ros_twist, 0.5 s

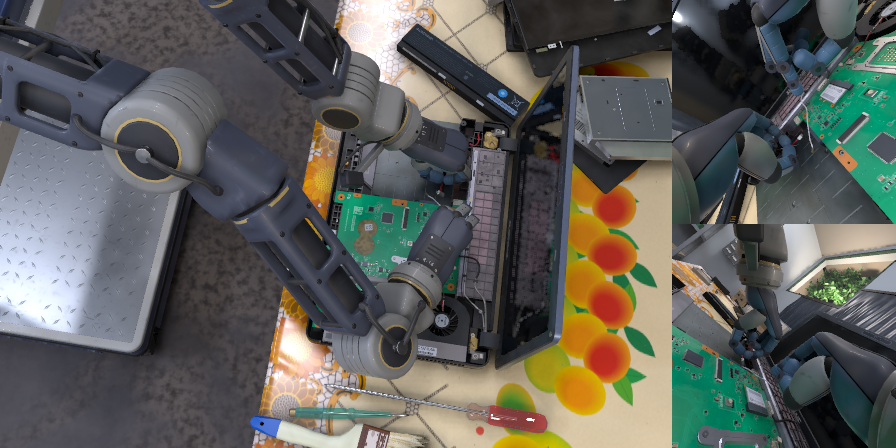R 863 -143 52, 28 60 -75, 32 68 66, 0, tips 17 37 67, 14 40 104, 5 36 62, -8 34 56. L 850 -74 14, 18 -1 -98, -98 5 -18, 0, tips 15 -33 91, 16 -44 93, 5 -37 61, -9 -34 54. Camera 790 -483 936, -8 33 -94, 99 16 -2

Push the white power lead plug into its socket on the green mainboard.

right_twist: {linear: {x: 0.000, y: 0.001, z: 0.000}, angular: {x: 0.00, y: 0.00, z: 0.00}}
right_gripper: {position: 0.000}
right_thumb: {thumb_x: 0.000, thumb_y: 0.000, thumb_z: 0.000}
right_index: {index_x: 0.000, index_y: 0.000, index_z: 0.000}
right_middle: {middle_x: 0.000, middle_y: 0.000, middle_z: 0.000}
right_ring: {ring_x: 0.000, ring_y: 0.000, ring_z: 0.000}
left_twist: {linear: {x: 0.026, y: -0.010, z: 0.029}, angular: {x: -0.02, y: -0.44, z: -0.03}}
left_gripper: {position: 0.000}
left_thumb: {thumb_x: 0.001, thumb_y: -0.003, thumb_z: -0.002}
left_index: {index_x: 0.001, index_y: 0.003, index_z: -0.002}
left_middle: {middle_x: 0.000, middle_y: 0.000, middle_z: -0.006}
left_ring: {ring_x: 0.000, ring_y: 0.000, ring_z: -0.005}
